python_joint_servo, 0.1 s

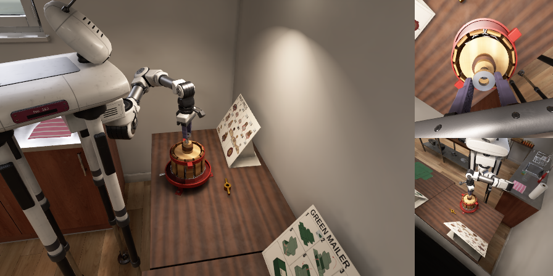R joints -50 102 66 138 64 96 -34, 508 -111 1068, 0 0 -100, -85 -53 0, 37. Torso joints 668. Base. Camera -40 -949 1730, 52 64 -57, 79 -62 2
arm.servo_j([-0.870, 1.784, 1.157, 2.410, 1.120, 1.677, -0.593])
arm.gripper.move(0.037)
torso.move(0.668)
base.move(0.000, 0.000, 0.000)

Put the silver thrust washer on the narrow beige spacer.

arm.servo_j([-0.873, 1.773, 1.182, 2.426, 1.145, 1.663, -0.597])
arm.gripper.move(0.027)
